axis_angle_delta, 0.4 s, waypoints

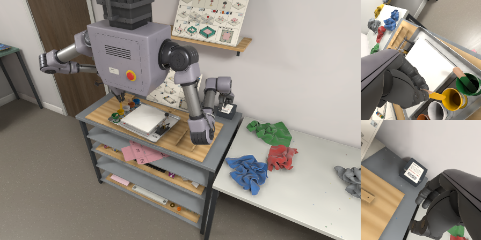R 380 -327 253, -9 0 -100, 100 -1 -9, 31, tips 15 24 124, 22 69 125, 5 70 125, -11 40 66, -27 38 59. L 252 355 164, 25 6 -97, 19 98 11, 0, tips 15 -41 124, 21 -53 125, 5 -53 125, -12 -43 56, -28 -40 51. Base. Camera -744 -595 1019, 71 34 -61, 45 -89 2

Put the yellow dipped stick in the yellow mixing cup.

right position: 0.0 0.0 0.0; gripper: 3.2; thumb: 0.0 0.0 0.0; index: 0.0 0.1 0.0; middle: 0.0 0.0 0.0; ring: 0.0 0.0 0.0; little: -0.1 0.0 -0.1
left position: 0.1 0.5 -2.6; rotation: 0.81 0.56 -0.18 4.9; thumb: 0.1 -1.1 -0.4; index: -0.1 0.8 -0.3; middle: 0.0 0.5 -0.2; ring: 0.0 0.0 0.0; little: 0.0 0.0 0.0
base: 0.0 0.0 0.0
